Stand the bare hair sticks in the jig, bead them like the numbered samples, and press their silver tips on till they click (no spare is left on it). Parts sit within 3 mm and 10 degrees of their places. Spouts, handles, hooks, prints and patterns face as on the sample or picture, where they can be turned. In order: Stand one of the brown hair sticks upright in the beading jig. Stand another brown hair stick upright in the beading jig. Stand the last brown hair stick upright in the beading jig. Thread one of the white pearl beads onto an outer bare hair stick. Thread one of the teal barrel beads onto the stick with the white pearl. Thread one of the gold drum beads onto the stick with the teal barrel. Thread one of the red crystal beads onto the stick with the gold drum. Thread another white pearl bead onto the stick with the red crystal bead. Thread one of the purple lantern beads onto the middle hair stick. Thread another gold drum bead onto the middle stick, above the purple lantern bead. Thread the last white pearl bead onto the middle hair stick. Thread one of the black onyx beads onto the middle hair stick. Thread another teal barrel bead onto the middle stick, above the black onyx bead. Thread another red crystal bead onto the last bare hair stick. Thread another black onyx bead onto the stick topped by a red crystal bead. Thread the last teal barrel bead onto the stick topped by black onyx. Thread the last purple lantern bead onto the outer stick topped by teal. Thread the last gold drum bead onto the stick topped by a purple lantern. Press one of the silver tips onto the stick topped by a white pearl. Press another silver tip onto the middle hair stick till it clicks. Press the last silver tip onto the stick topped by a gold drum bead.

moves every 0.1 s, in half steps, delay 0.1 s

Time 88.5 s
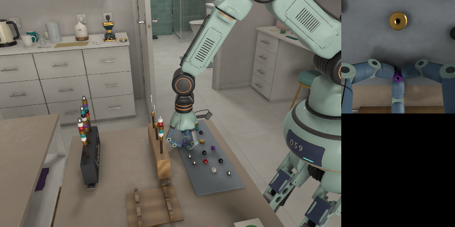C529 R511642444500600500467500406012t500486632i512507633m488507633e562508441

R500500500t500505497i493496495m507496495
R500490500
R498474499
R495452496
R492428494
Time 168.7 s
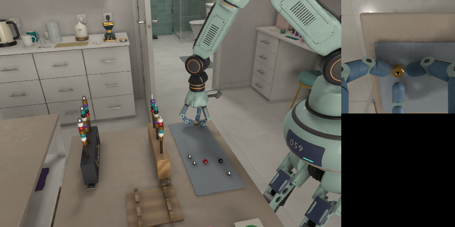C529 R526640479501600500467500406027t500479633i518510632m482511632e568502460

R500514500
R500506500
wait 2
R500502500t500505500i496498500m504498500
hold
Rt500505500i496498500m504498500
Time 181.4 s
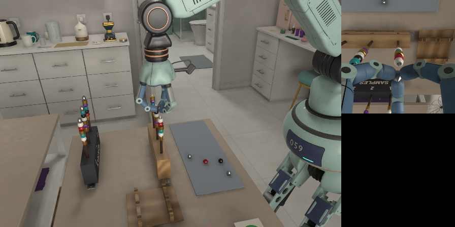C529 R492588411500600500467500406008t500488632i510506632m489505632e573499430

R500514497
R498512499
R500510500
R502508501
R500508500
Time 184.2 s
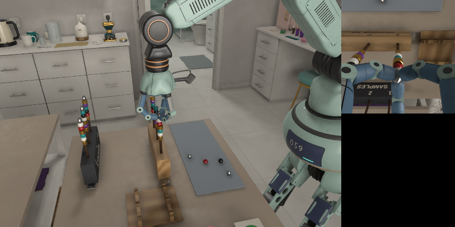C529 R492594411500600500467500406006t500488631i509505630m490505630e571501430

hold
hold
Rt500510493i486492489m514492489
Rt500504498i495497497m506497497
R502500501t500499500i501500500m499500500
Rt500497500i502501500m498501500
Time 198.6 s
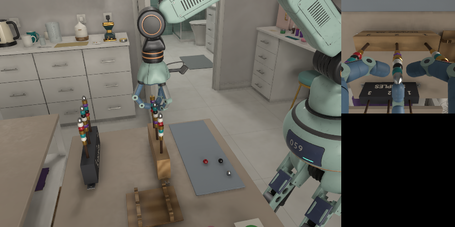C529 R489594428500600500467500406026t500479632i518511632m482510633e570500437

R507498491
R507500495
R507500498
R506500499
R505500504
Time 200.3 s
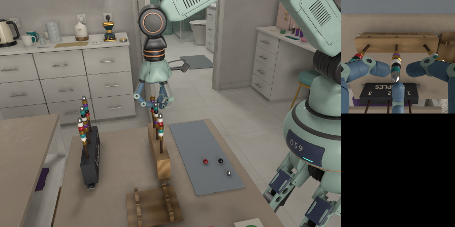C529 R489593429501600500467500406026t500479632i518511632m482510633e570500437

R500500500
hold
hold
R495504496
R489506494
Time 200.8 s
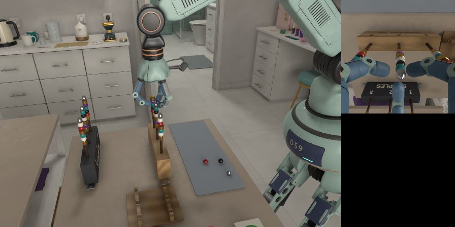C529 R489593430501600500467500406026t500479632i518511632m482510633e570500437

R488506496
R490504497
R494502498
R494502501
R498502503
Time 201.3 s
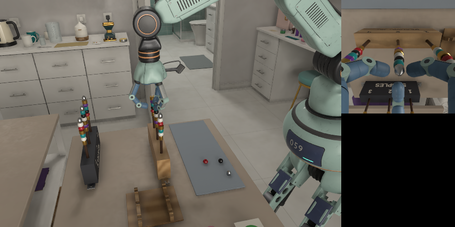C529 R486594429501600500467500406026t500479632i518511632m482510633e568502437

R498500506
R498500506
R499500504
R500500503
hold
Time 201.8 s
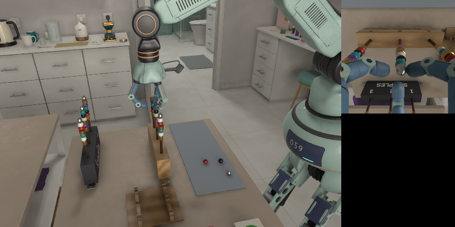C529 R486594430501600500467500406026t500479632i518511632m482510633e567503437

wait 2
R500498497
R502498497
R511494499
R520492501
R516494502
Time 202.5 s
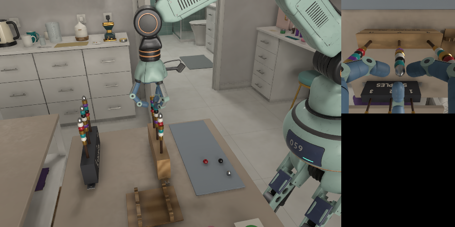C529 R487593430500600500467500406026t500479632i518511632m482510633e568502437

hold
R500500500
hold
hold
R500496500
R501492498
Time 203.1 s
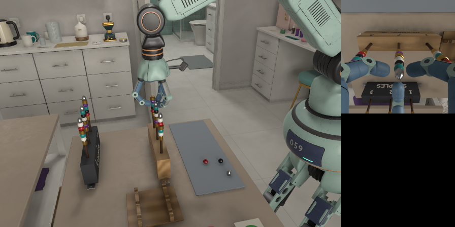C529 R489592430500600500467500406026t500479632i518511632m482510633e570500437

R501488498
R501484498
R507484495
R519488489
R543498481
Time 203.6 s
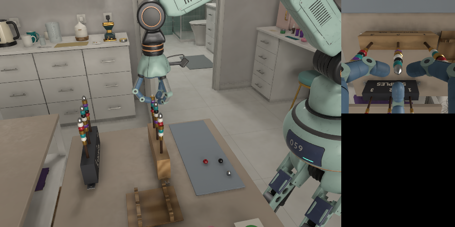C529 R489589429501600500467500406026t500479632i518511632m482510633e571499437

R565512473
R583534464
R589556459
R588570460
R587578462
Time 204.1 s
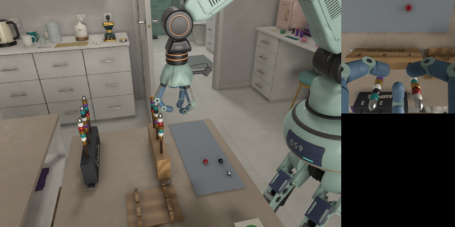C529 R508596421500600500467500406026t500479632i518511632m482510633e583491435

R584580462
R585582460
R585582460498498499500
R581582462
R569580468
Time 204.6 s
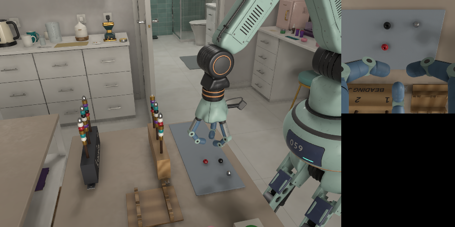C529 R531618410500600501468501405026t500479632i518511632m482510633e586490429

R554574477
R531556487
R512538494
R504518498
hold
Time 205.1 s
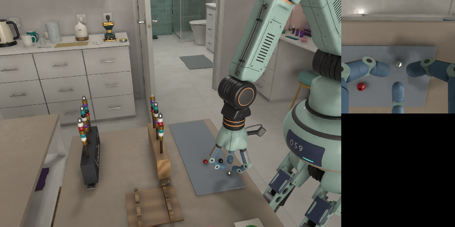C529 R544635405501600500468501405026t500479632i518511632m482510633e581496422

R500500500
hold
R497502500
R497512500
R500522500
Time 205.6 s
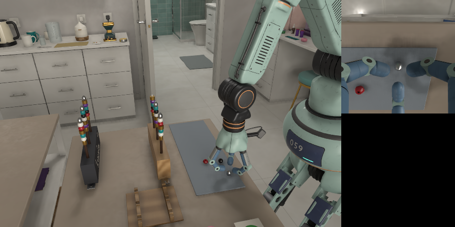C529 R544636405501600500468500405026t500479632i518511632m482510633e580496422

R500524500
R500522500
R500514500
R500506500
R500502500
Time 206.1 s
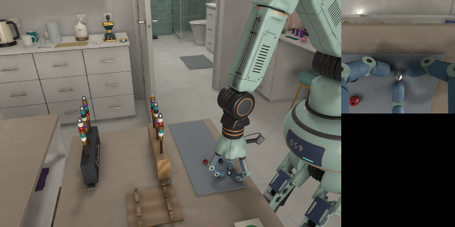C529 R544642405501600500468500405026t500479632i518511632m482510633e576500420

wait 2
Rt500505500i496497500m505497500
hold
Ri496497500
Rt500504500i496498500m505497500
Ri496498500m505497500
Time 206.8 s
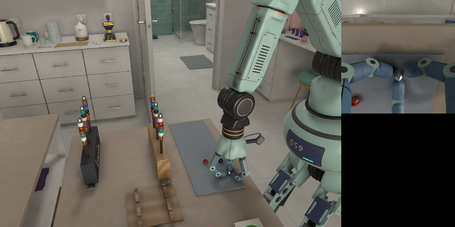C529 R544642405501600500468500405017t500484632i515508633m486508633e576500420

Rt500504500i496498500m505497500
Rt500504500i499500500m501500500
Rt500501499i497499498m503498498
Rt500503497i494497495m506497495
Rt500504496i491495493m509495493
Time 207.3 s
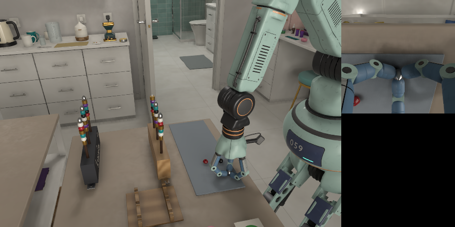C529 R544642405501600500468500405010t500487633i512507633m489506633e576500420

R500494500
R499484502i493495495m507496495
R493468505
R483450512
R467434522
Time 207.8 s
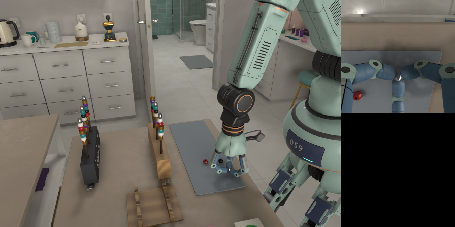C529 R543638405501600500468500405008t500487632i511506632m491505632e578497422

R450424537
R437416547
R430410552
R428408555
R428410555502502501500
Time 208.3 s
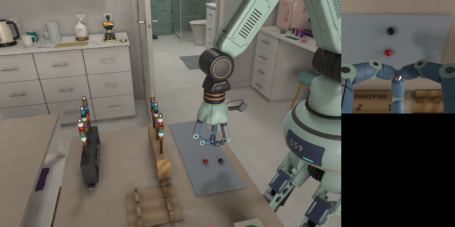C529 R529616416501600500468500405008t500487632i511506632m491505632e585490431

R425414555
R418424558
R410434564
R407448569
R408464567
